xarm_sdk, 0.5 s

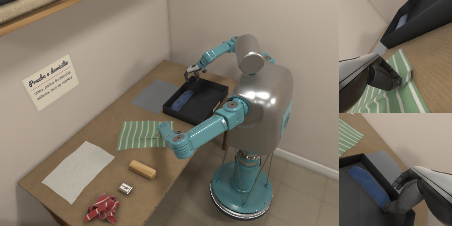R 504 -118 983, 0 0 -100, 99 17 0, 47, tips 15 16 124, 21 77 125, 4 78 125. L 475 271 815, 6 -6 -100, -66 75 -9, 0, tips 13 -42 124, 19 -50 125, 5 -48 124. Base. Camera -192 1134 2006, 43 -60 -68, -84 -54 -6
right.set_servo_cartesian([504.2, -117.8, 982.6, -180.0, 0.1, 99.6])
right.set_gripper_position(413)
right.move_thumb(15.1, 16.0, 124.3)
right.move_index(20.9, 77.3, 125.5)
right.move_middle(4.2, 77.9, 125.5)
left.set_servo_cartesian([474.6, 270.6, 814.9, -174.8, 0.4, -138.7])
left.set_gripper_position(0)
left.move_thumb(13.4, -42.4, 123.7)
left.move_index(18.9, -49.5, 125.3)
left.move_middle(4.8, -47.9, 124.4)
base.move(0.0, 0.0, 0.0)

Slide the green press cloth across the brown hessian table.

right.set_servo_cartesian([504.1, -117.9, 982.5, -180.0, 0.2, 99.6])
right.set_gripper_position(412)
right.move_thumb(14.6, 15.6, 124.3)
right.move_index(20.9, 77.7, 125.5)
right.move_middle(4.2, 78.4, 125.5)
left.set_servo_cartesian([428.7, 286.7, 813.9, -174.9, 0.2, -146.6])
left.move_thumb(17.0, -60.3, 116.3)
left.move_index(19.5, -34.2, 118.6)
left.move_middle(4.3, -43.2, 122.0)
base.move(-0.1, 0.0, 0.0)
